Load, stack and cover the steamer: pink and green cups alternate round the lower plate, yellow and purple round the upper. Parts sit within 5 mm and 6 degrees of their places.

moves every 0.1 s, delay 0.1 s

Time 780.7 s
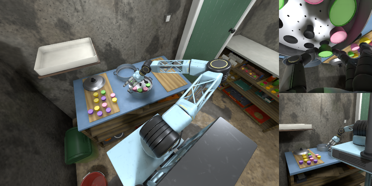C553 R482701439454587519442487420042t500466676i530610668m500531678r470610668e609605371

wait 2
R501504499
R502509499t500503499m500496499
R501510499t500501500m500499500
R500508500t500499500m500501500
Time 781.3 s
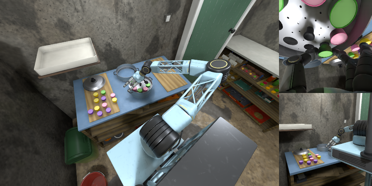C553 R482703439454587519442487420042t500466676i530610668m500531678r470610668e609606371

R500505499
R500503499t500499500m500501500e502504499
Rt500498500m500501500
Rt500497500m500501500
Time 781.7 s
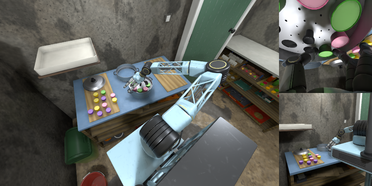C553 R482705438454587519442487419044t500465676i530610668m500533678r470610668e609607372

Rm500501500
Rt500497500
R500495501
R499488500t500497501
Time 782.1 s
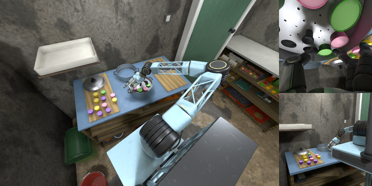C553 R482705438454587519442487419047t500464675i530610668m500534678r470610668e609607371

R496476498499502500500t500499501i500504497r500504497e497484499
R490469493498503498500t500499500i500509493m500502500r500509494e493476502
R478475485496507495500t500499500i500511492m500503500r500511492e478467513
R466487476493511492500i500510493r500510493e463464525
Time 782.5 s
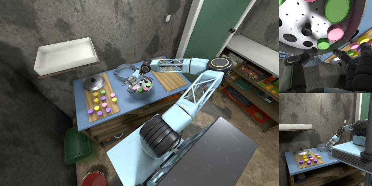C553 R480696437455587519440487421049t500462676i530614666m500534678r470614665e608601371

R459497471491514490500i500506495r500506495e451467533
R458499471491514490500i500503497e446472534
R458501471490514491500r500502498e444479533
R457502471489514492500i500504496e443485531
